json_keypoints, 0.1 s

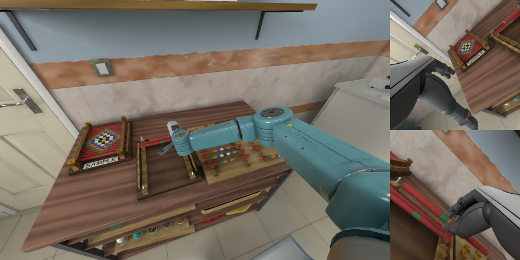R 651 -112 908, 48 -3 -88, 87 -6 48, 8, tips 15 35 124, 24 58 125, 6 58 125. L 367 336 1105, 0 0 -100, -100 0 0, 96, tips 15 12 123, 21 -106 124, 4 -106 125. Base. Head -22 41. Camera 147 -31 1370, 70 -28 -65, -37 -93 0
{"right": {"points": [592.7, -108.5, 1013.2, 638.5, -111.6, 901.5, 662.9, -113.2, 915.0], "thumb": [14.8, 34.7, 124.3], "index": [23.8, 57.8, 125.4], "middle": [5.8, 57.7, 125.0]}, "left": {"points": [366.7, 336.2, 1225.0, 308.7, 336.4, 1104.9, 424.7, 336.4, 1105.0], "thumb": [15.1, 12.0, 123.1], "index": [21.2, -105.7, 124.2], "middle": [4.1, -106.2, 125.3]}, "base": [0.0, 0.0, 0.000], "head": [-0.379, 0.713]}

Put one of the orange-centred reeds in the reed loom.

{"right": {"points": [598.3, -62.5, 996.0, 655.1, -65.6, 889.9, 671.9, -66.6, 900.8], "thumb": [15.8, 44.7, 120.8], "index": [22.8, 52.8, 123.4], "middle": [5.6, 52.6, 122.9]}, "left": {"points": [366.9, 336.4, 1224.7, 308.8, 336.5, 1104.7, 424.8, 336.4, 1104.6]}, "base": [0.0, -0.1, 0.000], "head": [-0.377, 0.712]}
